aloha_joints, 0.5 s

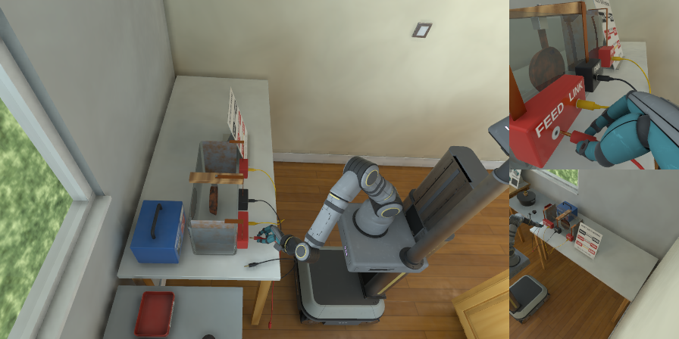R joints -3 35 36 107 93 -75 13, 535 108 898, 73 -2 -68, -2 -100 0, 1, tips 14 31 104, 13 52 106, 6 38 53. Torso joints 491. Base. Camera 627 629 1906, -6 -65 -76, -100 1 7
[-0.051, 0.618, 0.624, 1.873, 1.625, -1.303, 0.234, 0.02, 0.014, 0.031, 0.104, 0.013, 0.052, 0.106, 0.006, 0.038, 0.053, 0.491, 0.000, 0.000, 0.000]

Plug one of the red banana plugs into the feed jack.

[-0.051, 0.617, 0.624, 1.873, 1.625, -1.303, 0.234, 0.01, 0.016, 0.043, 0.100, 0.015, 0.038, 0.101, 0.006, 0.038, 0.053, 0.491, 0.000, 0.000, 0.000]
